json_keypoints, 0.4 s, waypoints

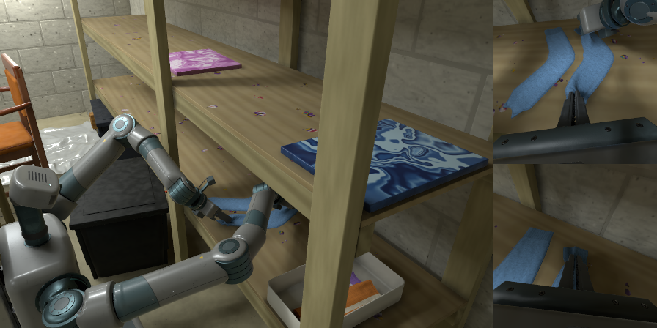R 940 -86 19, 77 26 -59, 32 -95 0, 6. L 659 -32 19, 68 5 -74, 7 -100 0, 3. Base. Camera 66 -1037 878, 49 73 -47, 83 -56 0
{"right": {"points": [848.1, -117.2, 89.0, 936.1, -73.6, 18.8, 944.4, -98.0, 18.8]}, "left": {"points": [577.7, -37.8, 107.2, 659.5, -43.3, 18.9, 657.8, -20.4, 18.9]}, "base": [0.0, 0.0, 0.000]}

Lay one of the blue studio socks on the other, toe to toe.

{"right": {"points": [852.3, -106.2, 111.4, 940.6, -65.4, 40.4, 947.3, -85.2, 40.4]}, "left": {"points": [581.8, -25.1, 130.2, 662.5, -32.3, 40.8, 660.9, -7.2, 40.8]}, "base": [0.2, 0.0, 0.000]}
